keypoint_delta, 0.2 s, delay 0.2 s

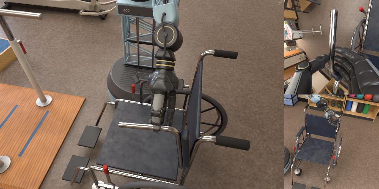R 53 585 396, -11 72 -69, 26 69 68, 14, tips 0 -19 175, 30 17 178, 0 18 178, -30 18 178. Camera 1523, 0 74 67, 100 0 0

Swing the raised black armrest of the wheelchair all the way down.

R452521509526507505522487486t500521491i500488495m500487495r500487495
